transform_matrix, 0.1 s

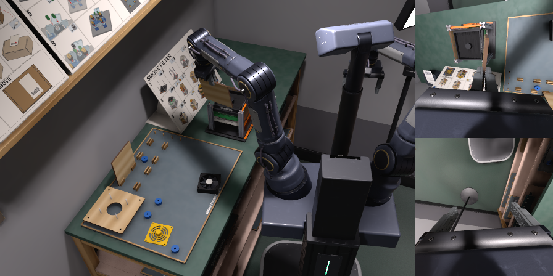R 362 -105 274, 0 0 -100, 0 100 0, 110. L 316 453 320, 26 -10 -96, -88 38 -28, 5. Base. Camera -1021 200 1345, 70 15 -70, 15 -99 -7
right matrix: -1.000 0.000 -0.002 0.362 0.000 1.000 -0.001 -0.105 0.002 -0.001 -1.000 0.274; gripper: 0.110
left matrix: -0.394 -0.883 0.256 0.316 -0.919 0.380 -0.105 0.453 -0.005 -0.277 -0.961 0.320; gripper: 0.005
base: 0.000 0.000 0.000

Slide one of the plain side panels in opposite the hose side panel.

right matrix: -1.000 0.000 -0.001 0.362 0.000 1.000 0.000 -0.105 0.001 0.000 -1.000 0.274
left matrix: -0.271 -0.918 0.291 0.326 -0.963 0.260 -0.077 0.426 -0.004 -0.301 -0.954 0.316; gripper: 0.000
